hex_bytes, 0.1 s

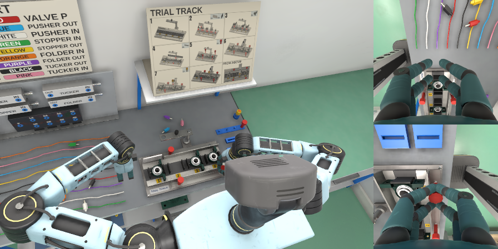R 324 1032 434, -8 100 -3, 31 -1 -95, 0, tips 19 -4 129, 19 5 129, -19 5 130, -19 -5 130. L -92 959 366, 0 100 0, -29 0 96, 11, tips 19 14 131, 19 -14 131, -19 -14 131, -19 14 131. Base. Camera 1107, 13 84 52, 99 -15 0

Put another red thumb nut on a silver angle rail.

811800814800800800FFF800800800800800800800800800800800800800800800800800800E63800800800800800800800800800800800800800800800
